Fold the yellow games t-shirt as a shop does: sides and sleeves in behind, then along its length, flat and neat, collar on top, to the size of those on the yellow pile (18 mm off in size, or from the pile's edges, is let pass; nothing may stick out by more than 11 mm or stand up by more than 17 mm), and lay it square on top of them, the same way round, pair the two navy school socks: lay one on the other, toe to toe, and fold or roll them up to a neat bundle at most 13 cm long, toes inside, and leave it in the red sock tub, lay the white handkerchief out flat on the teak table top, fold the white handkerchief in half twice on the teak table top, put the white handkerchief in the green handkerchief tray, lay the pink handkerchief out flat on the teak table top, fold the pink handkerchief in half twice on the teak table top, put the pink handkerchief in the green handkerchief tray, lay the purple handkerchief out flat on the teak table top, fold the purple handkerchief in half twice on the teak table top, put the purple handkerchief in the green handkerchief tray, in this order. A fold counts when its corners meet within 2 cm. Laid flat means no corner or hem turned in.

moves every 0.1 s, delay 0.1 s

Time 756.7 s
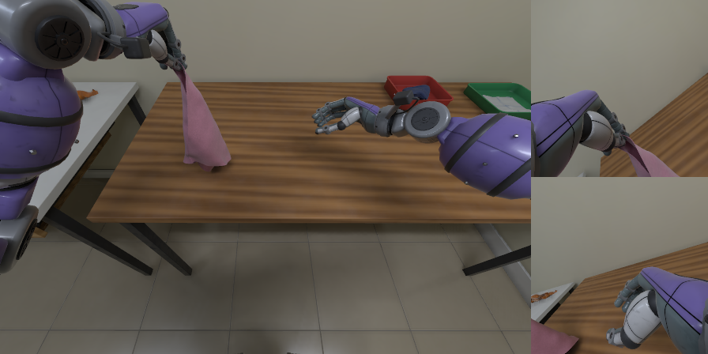C552 R533582358413549504504498600035t515522624i521572625m504572625r487573622e609553266 L458543351508588547484547413000t513452623i523448626m501450625r489457619e405565276 E500552

R496501500500501507500 L519485508498502500500t508463476m504512493
R496501499499501507500 L519486508498501500500t508462476i495529485
R496501499499501506500 L517488507498501500500t508461475i495529484
R496502499500501506500 L516489506t508461474i495530484m504513493
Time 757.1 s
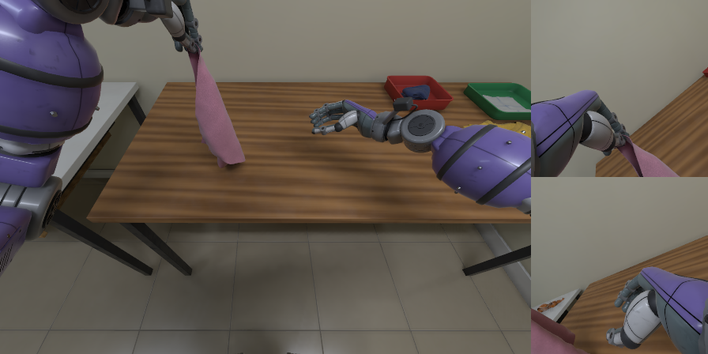C552 R531583358408540505505499600035t515522624i521572625m504572625r487573622e608558265 L467537355509590543482544412000t513452623i522448626m501450625r489457619e412559285 E500552

R497501500500501505500 L515490505499501500500
R498501500500501505500 L514491505499501500500
R498501500500501504500 L512493504499501500500
R498501499500500503500 L508495503
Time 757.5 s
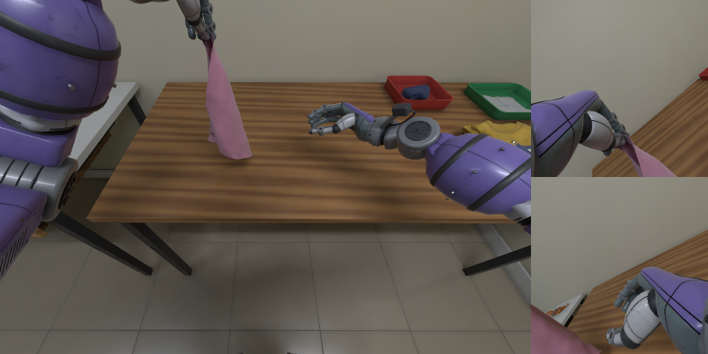C552 R530583358406533506507500600035t515522624i521572625m504572625r487573622e606562264 L473533357510590541481543412000t513452623i522448626m502450625r489457619e418555290 E500552

hold
L501500500
hold
hold
